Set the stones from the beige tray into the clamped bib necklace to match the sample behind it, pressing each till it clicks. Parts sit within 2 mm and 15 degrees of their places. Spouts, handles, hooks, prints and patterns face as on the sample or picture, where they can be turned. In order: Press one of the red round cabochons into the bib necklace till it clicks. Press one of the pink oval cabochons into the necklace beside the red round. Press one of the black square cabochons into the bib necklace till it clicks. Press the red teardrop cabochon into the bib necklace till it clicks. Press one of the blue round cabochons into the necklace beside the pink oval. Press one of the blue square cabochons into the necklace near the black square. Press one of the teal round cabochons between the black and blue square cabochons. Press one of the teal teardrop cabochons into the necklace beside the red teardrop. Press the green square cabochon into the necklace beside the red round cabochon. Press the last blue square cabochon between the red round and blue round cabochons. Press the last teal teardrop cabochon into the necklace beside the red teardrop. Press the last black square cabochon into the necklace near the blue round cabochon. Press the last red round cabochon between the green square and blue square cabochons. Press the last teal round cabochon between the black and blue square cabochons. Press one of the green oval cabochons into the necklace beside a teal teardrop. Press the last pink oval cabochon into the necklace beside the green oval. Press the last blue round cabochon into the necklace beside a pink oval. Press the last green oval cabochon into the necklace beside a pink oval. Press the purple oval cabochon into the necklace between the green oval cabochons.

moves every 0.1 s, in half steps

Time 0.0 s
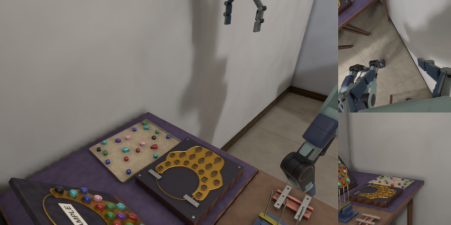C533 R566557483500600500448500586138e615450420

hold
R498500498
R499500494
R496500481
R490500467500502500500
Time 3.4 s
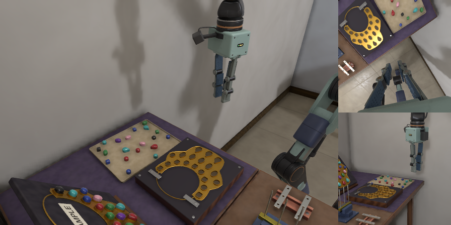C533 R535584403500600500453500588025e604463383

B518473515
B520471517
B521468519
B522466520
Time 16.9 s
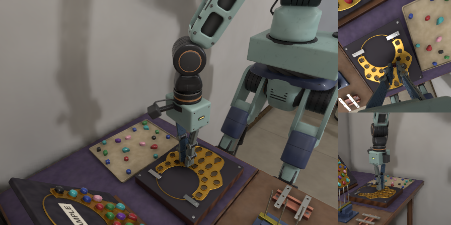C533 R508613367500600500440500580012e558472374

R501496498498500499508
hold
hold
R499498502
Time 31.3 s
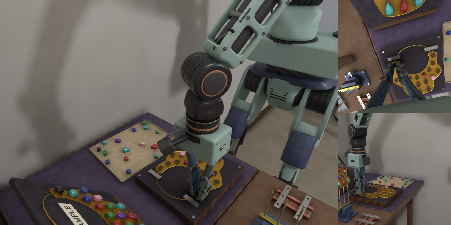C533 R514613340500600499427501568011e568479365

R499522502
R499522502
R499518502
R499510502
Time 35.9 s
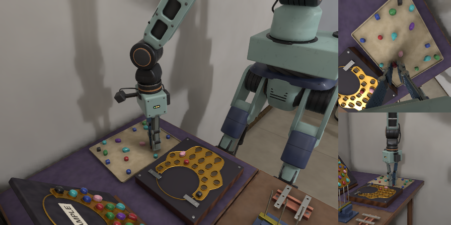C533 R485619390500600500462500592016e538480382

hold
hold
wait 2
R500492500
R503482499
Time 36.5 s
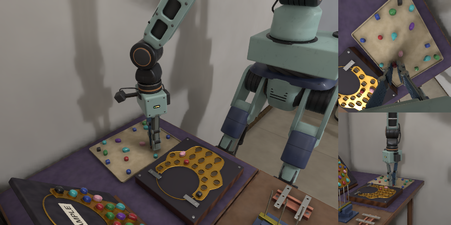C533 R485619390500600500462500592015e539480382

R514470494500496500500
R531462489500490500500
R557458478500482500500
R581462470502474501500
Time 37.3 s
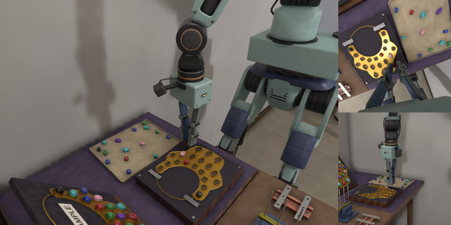C533 R510607381499600500438500578015e559462381

R572518474499478497500e522494491
R548518482499486497500e510500494
R525514491499492497500e499504497
hold
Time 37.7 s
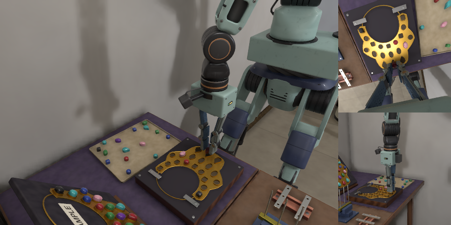C533 R524611375500600500427500568015e562462380

R500502500
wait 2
R500500500
hold
R500504500
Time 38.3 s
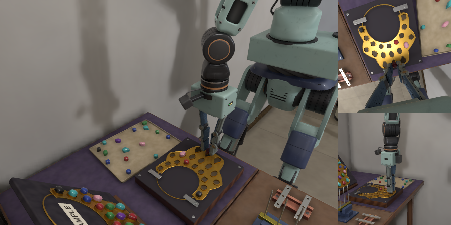C533 R524611375501600500427501568015e562462380

R500508500
R500512500
R500514500
R500516500
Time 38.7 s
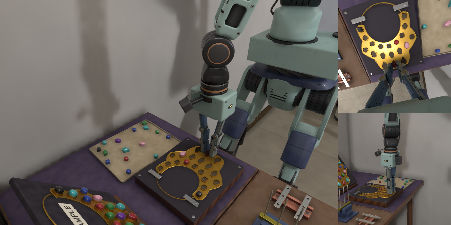C533 R524613375501600500427501568015e560463380

R500520500
R500522500502500501500
hold
R500518500
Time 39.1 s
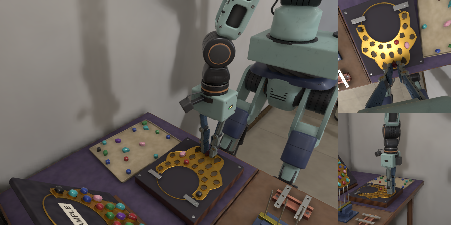C533 R525613375500600500427500568015e560464379

R500510500
R500502500
R500496500
hold
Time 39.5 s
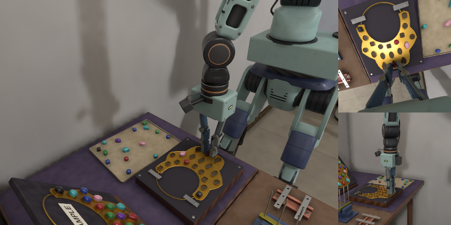C533 R525613375500600500427500568015e560463379

hold
R500496500500500500510
R500496500500500500506
R500496500
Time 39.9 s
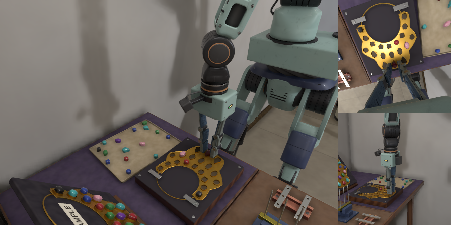C533 R524613375500600500427500568022e560463380

hold
hold
R500494500
R496488500500496500500
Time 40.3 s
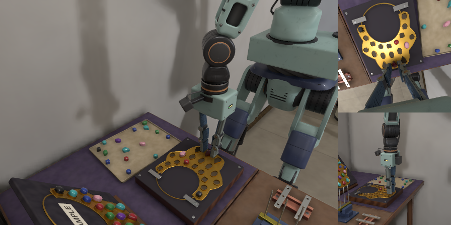C533 R525612375500600500427500568021e561463380

R481482497500488500500
R463480494500476500500
R438488488500456500500
R417496486500440500496
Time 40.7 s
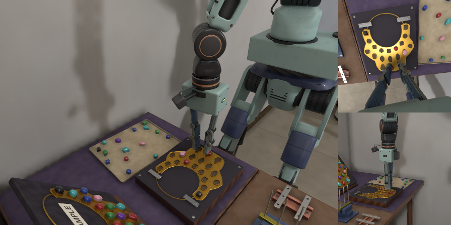C533 R517608374500600500415500553021e559462381

R403500483500432500500
R396500482500428500500e444534509
R396502482500428500500e443538511
R397504481499428502500e440540516
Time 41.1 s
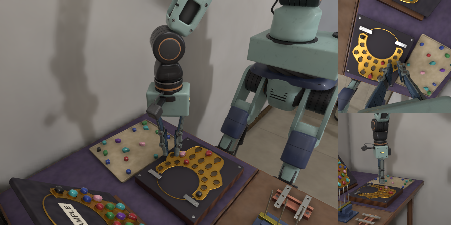C533 R495608370501600501400501503017e547469383

R396510480497426501500e435546521
R399518482497428501500
R411522485499438502500
R430522488499450502500
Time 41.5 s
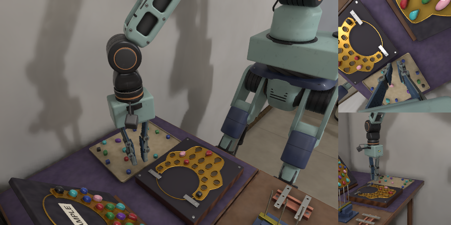C533 R474612367501600501412501453017e533481387

R457518491497468501500
R478516495497486501500
R492510498499496502500
hold
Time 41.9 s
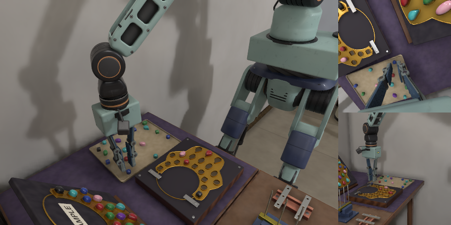C533 R467615366501600500420501440017e528487389

R501500498
hold
hold
hold
R500506500
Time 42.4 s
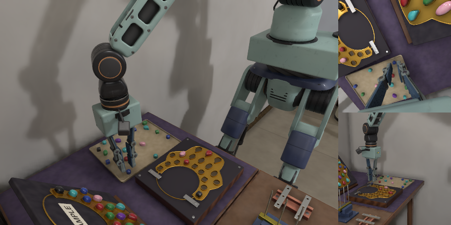C533 R467615366500600500420500440017e529487389

R500512500
R500518500
R500518500
R500514500
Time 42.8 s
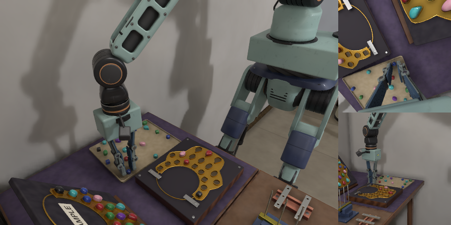C533 R467619366500600500420500440017e528489389

R500506500
hold
R500500500500500500490
hold
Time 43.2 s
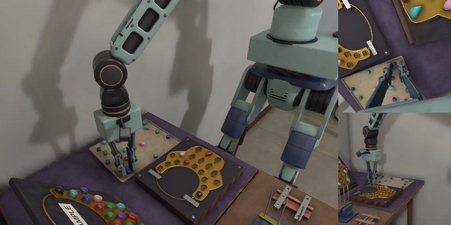C533 R467619366500600500420500440014e527490388

hold
hold
hold
hold
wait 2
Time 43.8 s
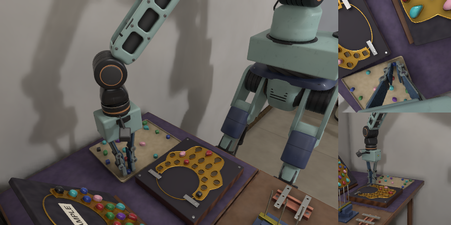C533 R467619366500600500420500440012e527490388

R500492500
R504480502
R516468504
R535460511
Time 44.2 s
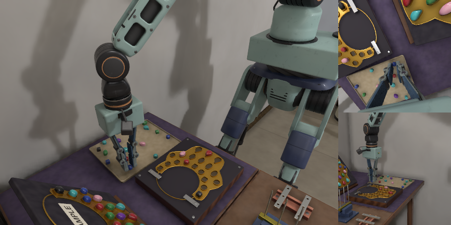C533 R470614366500600500420500440012e529486389

R561458521
R586462529e550422503
R600480534
R598500533
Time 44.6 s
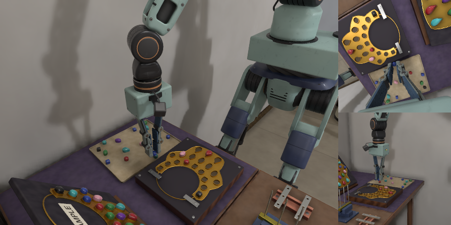C533 R488608372499600500420499440012e538470390

R578514527
R553516516
R525514508
R508508502
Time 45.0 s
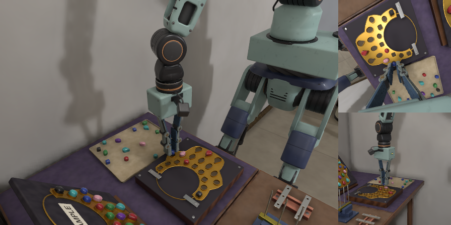C533 R498611376500600500420500440012e541467391

hold
R500500500
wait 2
R500504500
R500506500
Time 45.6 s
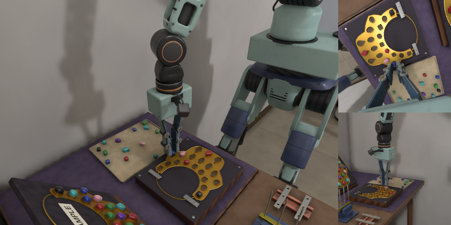C533 R498612376500600500420500440012e541467391

R500510500
R500514500
R500516500
R500518500
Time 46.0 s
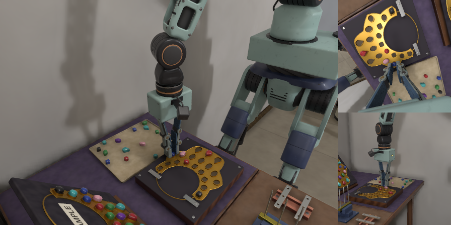C533 R498613376500600500420500440012e540468391

R500522500
hold
R500518500
R500510500
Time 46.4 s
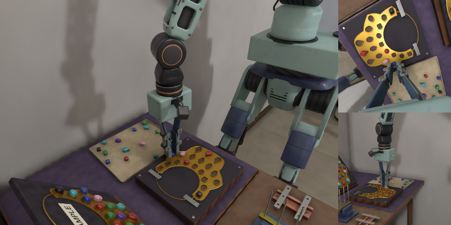C533 R498613376500600500420500440012e540468391

R500502500
R500496500
hold
hold
R500494500500500500510
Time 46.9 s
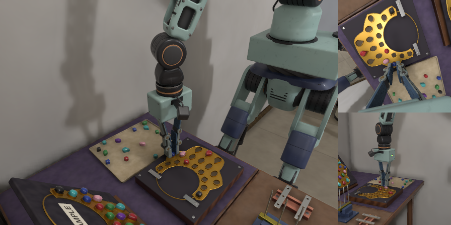C533 R498613376500600500420500440012e540468391

R500494500500500500505
hold
R500500500
hold
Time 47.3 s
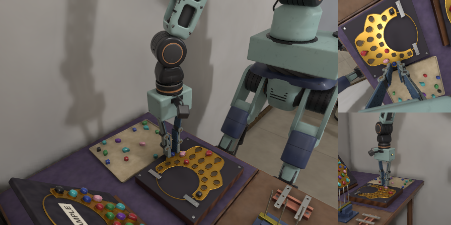C533 R498612376500600500420500440017e540468391

R498494499
R496486500
R478480500500502500500
R454480498500504500500
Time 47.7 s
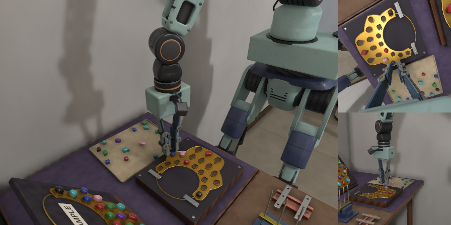C533 R496610375500600500420500440017e541467392

R424488499500506500500
R402498499500510500500e465544498
R388508498500512500500
R387516496500512500500
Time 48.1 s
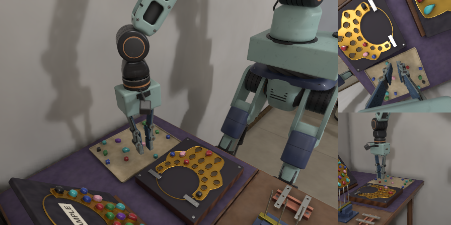C533 R476609375501600500416501446017e533475392

R391522498499510502500
R398526497499510502500
R420522497499508502500
R446518499499506502500
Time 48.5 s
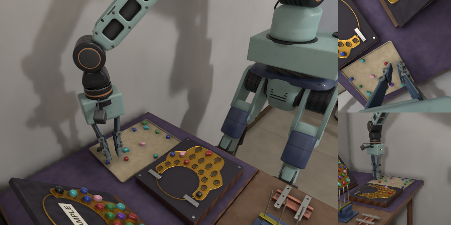C533 R455614375501600501412502452017e523492394

R471510499
R489506499
hold
hold
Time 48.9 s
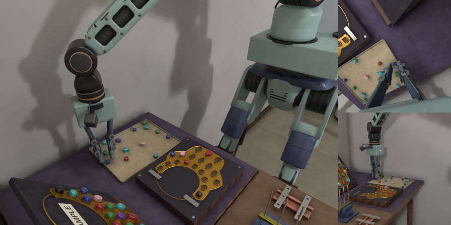C533 R451615375501600500412501453017e521496395

hold
R498506499
R498512499
R500516500
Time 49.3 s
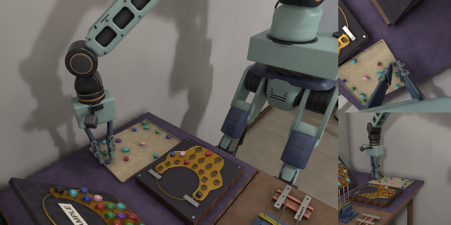C533 R451616374500600500412500453017e521497395

R500516500
R500510500
R500506500
R505502503
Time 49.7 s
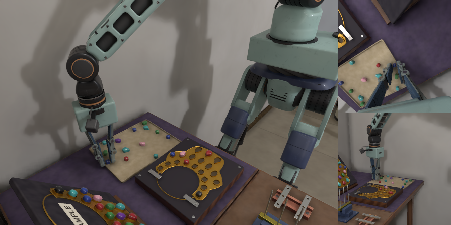C533 R451619374500600500412500453017e520499394

R511500506
R516500508
R520500510
R518500509
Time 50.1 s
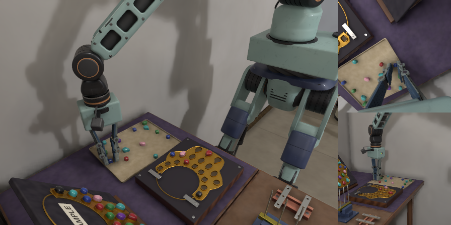C533 R454619376500600500412500453017e521495395

R511500506
hold
R498502499
R498502499500500500490
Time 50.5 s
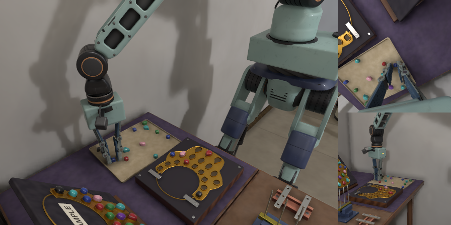C533 R455619377500600500412500453017e521494395

hold
R500500500
hold
hold
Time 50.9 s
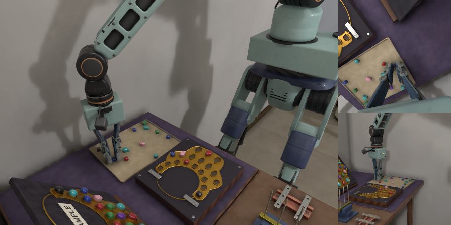C533 R455619377500600500412500453011e521495395

hold
R500500500500500500490
hold
hold
hold
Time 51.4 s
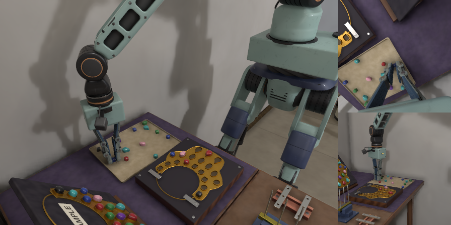C533 R455619377500600500412500453010e521495395

hold
R500492500
R505482498
R520470492500496500500
R540462484500494500500e531452484
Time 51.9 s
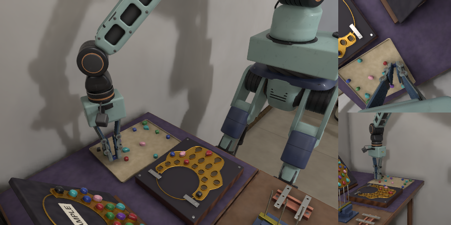C533 R457616376500600500412500452010e523491395

R566458473500490500500
R585462465503486499500
R596470462503486499500
R602480460501484498500
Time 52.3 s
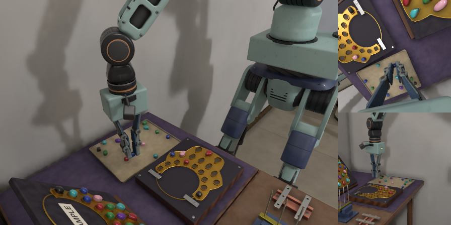C533 R474608369499600500417500445010e534477390

R604492460501484498500
R604498460501484498500e556466475
R603500461500484500500e556470475
R602502460500484500500e552474478
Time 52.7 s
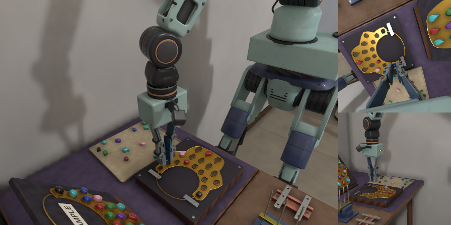C533 R497607360499600500424500435010e546468385

R596508462499486497500e545484478
R591516464499488497500e539494477
R568520472501490498500
R546518481501492498500
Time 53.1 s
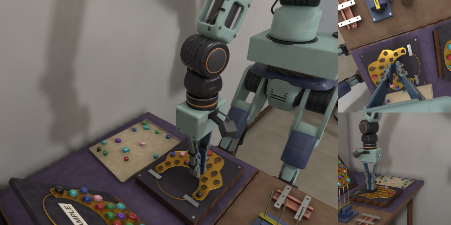C533 R516609353500600500431500428010e555466380

R522514491500496500500
hold
R502502501
hold
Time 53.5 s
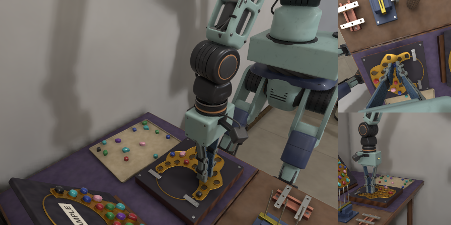C533 R519611352500600500432500427010e556467379

hold
hold
R498502499
R498506499
R500512500
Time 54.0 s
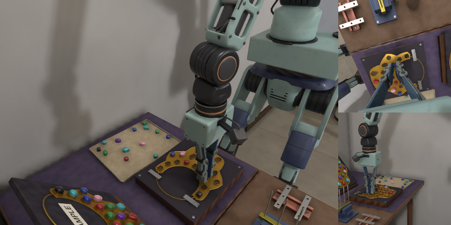C533 R518612352500600500432500427010e556467379

R500514500
R500516500
R500520500
R500522500
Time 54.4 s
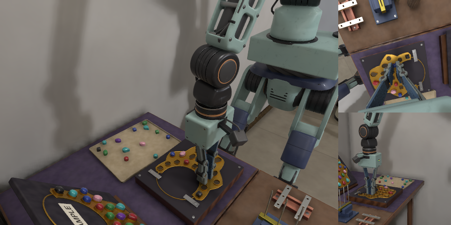C533 R519613352500600500432500427010e555468378

R498522499
R498518499
R500510500
R500502500
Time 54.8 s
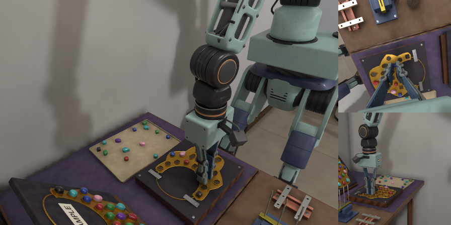C533 R519613352500600500432500427010e555468378

R498496499
hold
hold
R498494499500500500510
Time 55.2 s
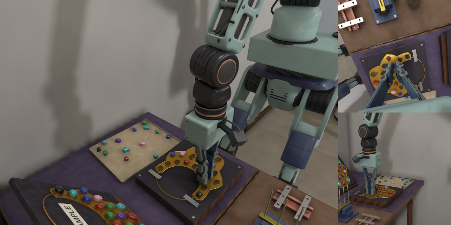C533 R519613352500600500432500427011e555468378

R498494499500500500508
R500496500
hold
hold
